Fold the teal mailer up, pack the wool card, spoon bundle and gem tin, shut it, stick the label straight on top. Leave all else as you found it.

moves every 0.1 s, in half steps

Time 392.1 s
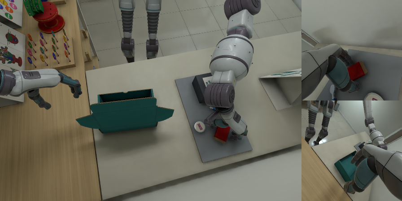C566 R427644313510598485584500555078t521509653i529606655m506607654e369583407 L591696299501600500410501543070t522488653i530398654m506397654e604633420

Lt500488500i500511500m500512500
Lt500489500i500511500m500511500
Lt500490500i500505500m500505500
Lt500500499i500499500m500499500
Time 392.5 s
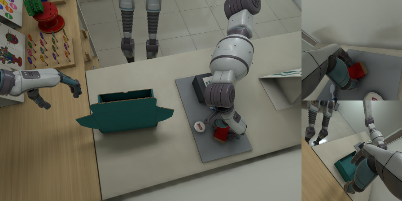C566 R427644313510598485584500555078t521509653i529606655m506607654e369583407 L590696299500600500410500543053t521481653i530407654m506407655e604633421

Lt500495499i500502499m500500499
Lt501490499i500506499m500502499
Lt501486499i500508499m500504499
hold
Lt501485498i500510499m500506499
Lm500507499
hold
R500502502 Lm500506499
L500502500
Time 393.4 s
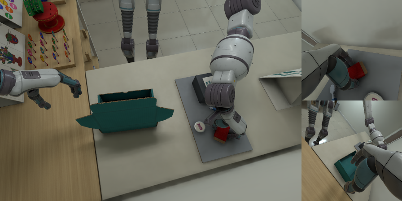C566 R427644313510598485584500555078t521509653i529606655m506607654e369583407 L591696299500600500410500543051t522480653i530409655m506409655e604633421

hold
hold
L500470500
L500434500
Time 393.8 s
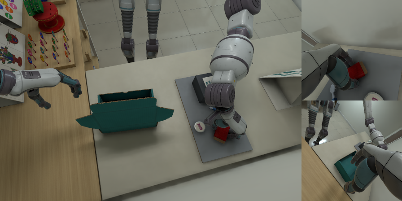C566 R427644313510598485584500555078t521509653i529606655m506607654e369583407 L591696299500600500410500543051t522480653i530409655m506409655e605633421

L498404500
L486402508500504500500e522468492
L460420525502510500500e524478500
L431442541502516500500e520492508
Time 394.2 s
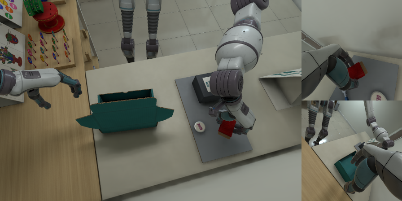C566 R427644313510598485584500555078t521509653i529606655m506607654e369583407 L587676301501600499411501546051t522480653i530409655m506409655e610627420

L411472553502522502500e512510514
L403490557502524500500e506516516
L401502559502524500500e500518514
L399504559502524502500e496518512
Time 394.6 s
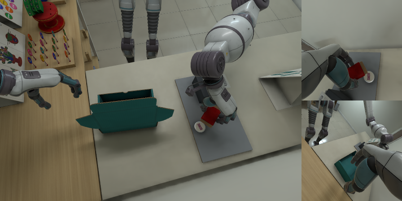C566 R427644313510598485584500555078t521509653i529606655m506607654e369583407 L569672312501600499419501559051t522480653i530409655m506409655e611630423

L401504559502524502500e492518510
L401502559502524502500e488518506
L399502559502524500500e486518502
L399502555502524500500e480516498
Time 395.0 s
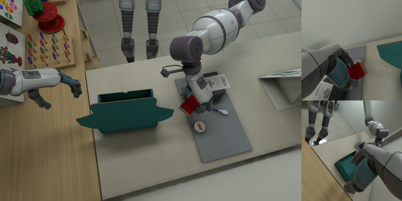C566 R427644313510598485584500555078t521509653i529606655m506607654e369583407 L548672323500600499430501572051t522480653i530409655m506409655e610633425

L395502541502524500500e468516488
L390500525502526502500e458514479
L388502516502526502500e450514473
L388502513500526502500e446512471
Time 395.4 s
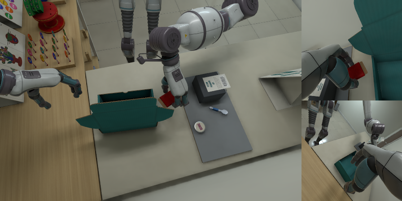C566 R427644313510598486584500555078t521509653i529606655m506607654e369583407 L526672329500600500444500583051t522480653i530409655m506409655e602637421

L388500505500524500500e440506469
R500500500 L388500497500524500500e434504465
L390498483500524500500e430500463
L392502475500524502500e428498463
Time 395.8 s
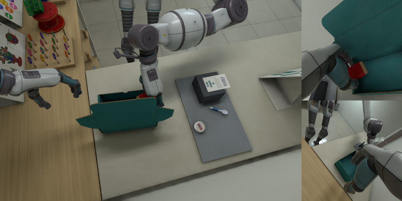C566 R427644313510598485584500555078t521509653i529606655m506607654e369583407 L504672328501600500459501591051t522480653i530409655m506409655e589637414

L390502471500524502500e426494463
L392500471500524502500e424492465
L394510473500524500500e426494471
L402522473498522502500e430498479
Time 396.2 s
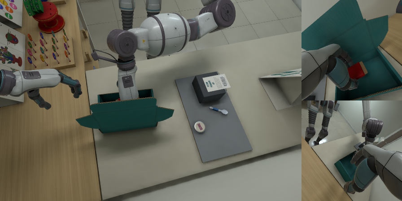C566 R427644313510598486584500555078t521509653i529606655m506607654e369583407 L482673322501600501475500597051t522480653i530409655m506409655e573636406

L418548479498518502500e442508491
L442574483498512502500e456520503
L470592492e474530516
L492594496498502502500e488532522
